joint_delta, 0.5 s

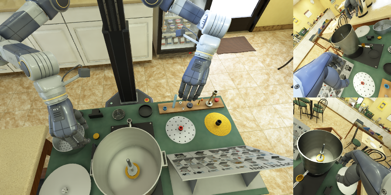R joints 30 79 -78 82 56 -67 49, 614 -75 340, -1 17 -99, 99 10 1, 34, tips 15 22 124, 23 71 126, 6 71 125, -10 40 66, -22 39 59. L joints -106 -66 112 103 78 -79 -14, 475 293 343, 0 0 -100, -83 56 0, 50, tips 15 -15 124, 21 -79 125, 4 -80 125, -12 -80 122, -27 -82 109. Torso joints 668. Base. Camera 830 113 807, -59 4 -81, 10 100 -2

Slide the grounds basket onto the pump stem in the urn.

R699415408630464560404494t500503500i500498500m500498500r500501500l501501500 L499500500499500500500499t500500500i500500500m500500500r500501500l500500500 B500500500
